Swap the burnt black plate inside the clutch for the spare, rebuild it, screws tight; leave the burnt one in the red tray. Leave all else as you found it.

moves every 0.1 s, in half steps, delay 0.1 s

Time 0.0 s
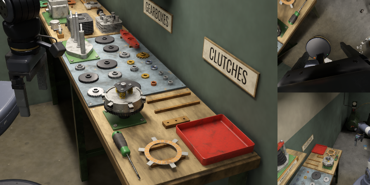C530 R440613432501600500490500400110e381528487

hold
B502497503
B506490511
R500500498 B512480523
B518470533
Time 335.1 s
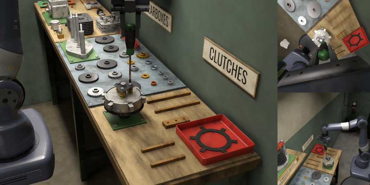C530 R494603514499600500599501511031e429529464

R496500497502384500500
R496500497502384500500
R497498495500382500500
R497500495500392500500
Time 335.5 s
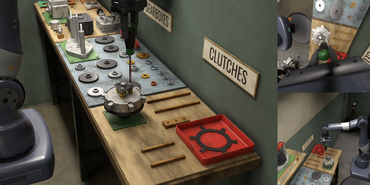C530 R494604513500600500554500584031e428529463

R498506498500432502500
R500510498500484500500
R500508500500546500500
R500502500500594500500
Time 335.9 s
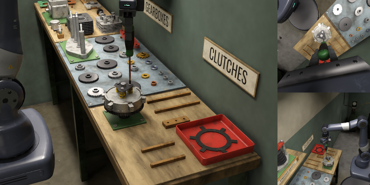C530 R493605513500600500507500600031e428529464

R502502500500614500500
R502502500500618500500
R502502500500620498500
R504502501498620498500
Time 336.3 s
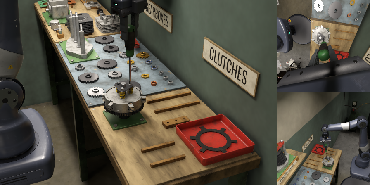C530 R494605513500600500575500566031e429529464

R504502499498618500500
R505502497500618500500
R503502496500620498500
R503502496498620498500
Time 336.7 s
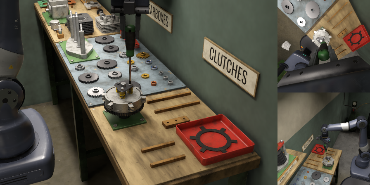C530 R494605513499600500599501484031e429529464

R503502496498620498500
R501502494500620498500
R501502494500620498500
R501502494498620498500
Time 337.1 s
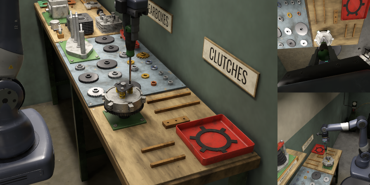C530 R495605513500600500549500413031e429529464

R501502494498622500500
R499502494498620498500
R497502495498620498500
R497502495498618500500
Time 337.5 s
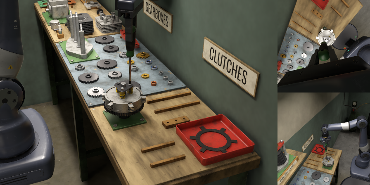C530 R495605512499600500473500404031e429529464

R497502495498618500500
R496502497498620500500
R496502497498620500500
R496502497498610500500
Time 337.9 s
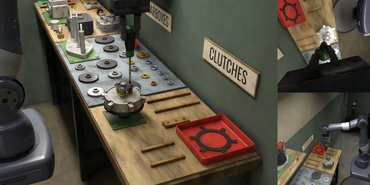C530 R494605512500600500404500471031e428529463

R496494497500564500500
R498488498500508500500
R500488498500448500500
R502494498500404500500
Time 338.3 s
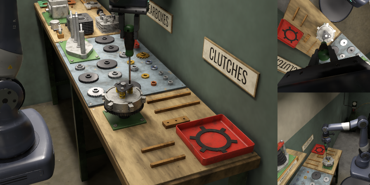C530 R494604512500600500401500517031e428528463

R504498499500386500500
R504498499502384502500
R502498498502384502500
R502500498502384500500
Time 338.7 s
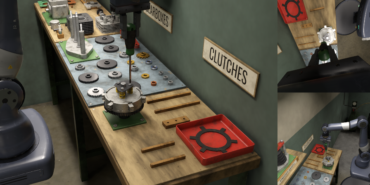C530 R494603512500600500418500442031e428529463

R502500500502384500500
R502498502500382500500
R500498502500382500500
R500500502500384502500
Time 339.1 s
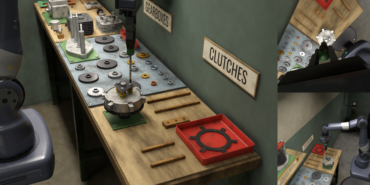C530 R495603512500600500492500400031e429529464

R500500502502384502500
R498500502502382500500
R496498499502382500500
R496498499500384500500
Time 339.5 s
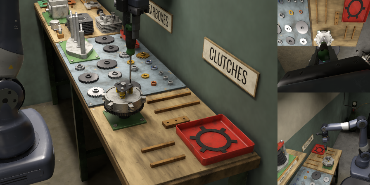C530 R495604513500600500572501431031e429529464

R498500500500384500500
R496500499500382500500
R496498499502382502500
R496498499502382502500
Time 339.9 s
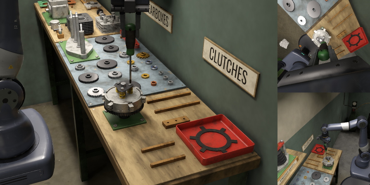C530 R494604513500600500600500500031e429529464

R496498497502384500500
R496498497502384500500
R497498495500384500500
R499500496500392500500
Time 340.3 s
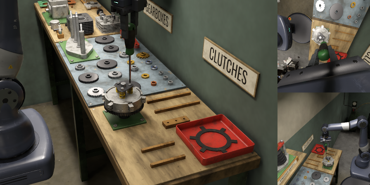C530 R494604513500600500563500578031e428529464

R499500496502432500500
R498498498502474500500
hold
hold
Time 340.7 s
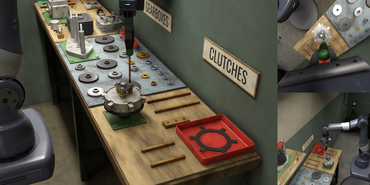C530 R493604513500600500504500600031e428528463

R500506498498504500500
R502512498498514500500
R502508500500554500500
R502502500500596498500
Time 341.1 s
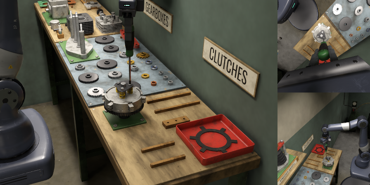C530 R493605513500600500509500600031e428529464

R502502500498614498500
R504502501498616498500
R504502499498616498500
R503502496498616498500
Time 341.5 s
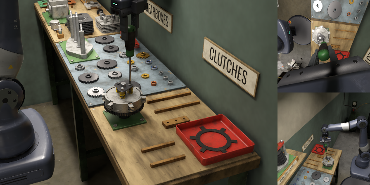C530 R494605514499600500577501564031e429529464

R503502496498618498500
R503502496498618498500
R503502496498618498500
R503502494498618498500
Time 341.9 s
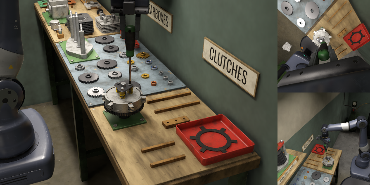C530 R494605514499600500600501492031e429529464

R503502494498618498500
R501502494498618498500
R501502494498618498500
R501502494498618498500
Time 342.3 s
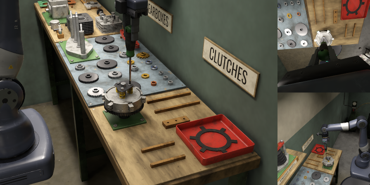C530 R495605513500600500547500412031e429529464

R499502494498616498500
R499502494498618498500
R499502496498618498500
R499502496498616498500
